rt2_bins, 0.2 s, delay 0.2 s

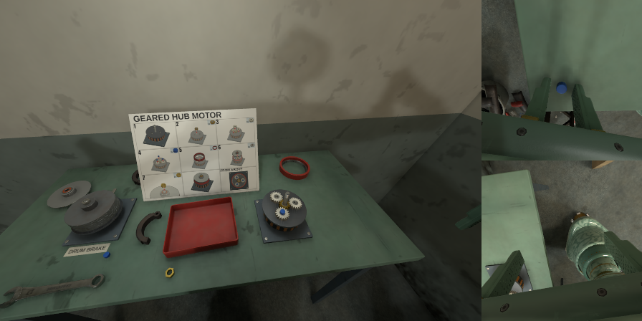R 318 -356 234, 0 -1 -100, -92 -38 1, 110. L 137 681 15, -1 -1 -100, 5 -100 0, 30. Base. Camera 175 15 483, 76 13 -64, 17 -99 0

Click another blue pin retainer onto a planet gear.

0 128 128 128 128 128 128 0 128 128 128 128 128 128 255 128 128 128
